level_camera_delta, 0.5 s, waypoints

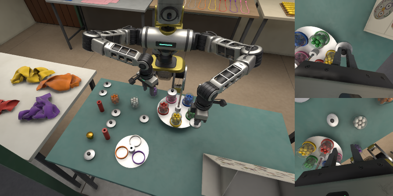R -4 663 620, 6 100 7, -71 0 70, 41. L 228 680 432, 0 100 -1, -20 -1 -98, 16. Base. Camera 832, -1 76 65, 100 2 0

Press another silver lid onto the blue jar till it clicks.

R381509489506505494500 L511489592501500500493 B500500500
